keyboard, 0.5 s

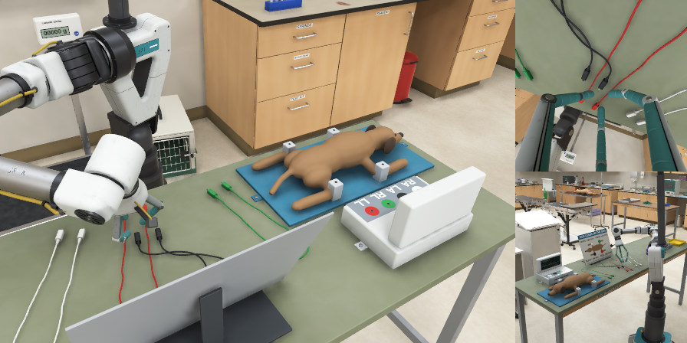R -259 668 712, -14 88 45, -95 0 -31, 32, tips 0 -22 199, 19 11 200, -19 11 199. Base. Camera 728, 2 59 81, 100 -3 0

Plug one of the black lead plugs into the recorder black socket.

> f45 q1
